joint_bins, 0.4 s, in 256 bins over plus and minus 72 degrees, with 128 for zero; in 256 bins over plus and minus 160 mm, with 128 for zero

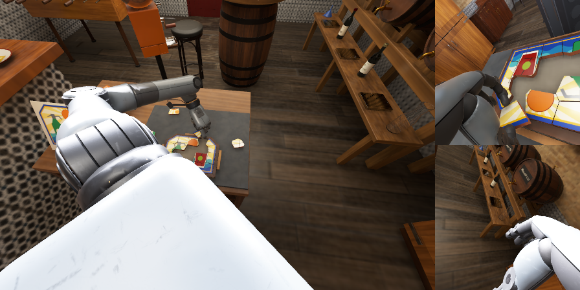R joints 71 78 -31 97 -101 92 -147, 560 -232 1346, 0 0 -100, 100 0 0, 96, tips 17 -13 122, 29 106 123, 6 107 125, -18 107 121. L joints -9 71 -9 92 109 -78 -102, 361 454 878, 1 -1 -100, 7 100 -1, 18, tips 17 -23 108, 26 -69 109, 6 -45 63, -13 -42 57. Torso joints 772. Base. Head 47 57. Camera 98 51 1513, 37 39 -84, 73 -68 0

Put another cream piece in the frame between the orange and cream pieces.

128 128 128 128 128 128 128 255 128 128 128 128 128 128 128 128 128 128 128 128 140 125 114 133 116 110 106 7 128 128 128 128 128 128 128 128 128 128 128 128 128 128 128 128 128 128
